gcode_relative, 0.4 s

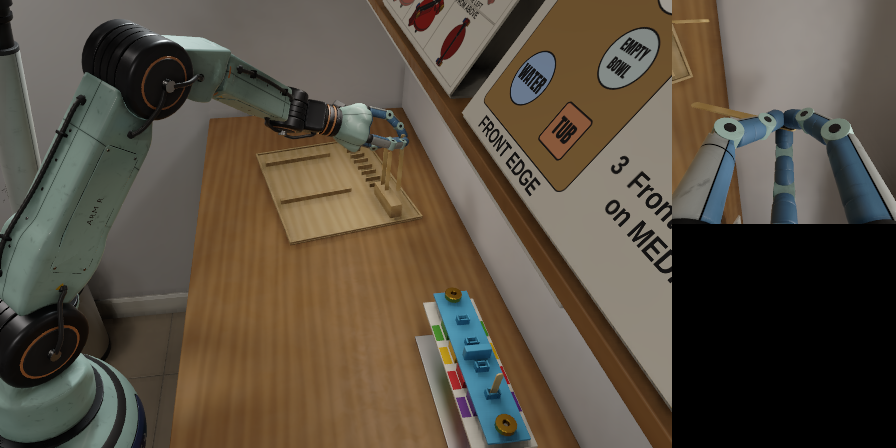R 570 418 227, 91 14 -38, 40 -45 80, 0, tips 0 -7 146, 6 3 146, -8 5 147. Base. Camera 320 -516 756, 10 78 -62, 99 -12 0

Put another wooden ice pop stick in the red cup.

G91 G1 X-1.3 Y-105.3 Z33.8 A0.2 B-0.2 C-2.6 S0.0
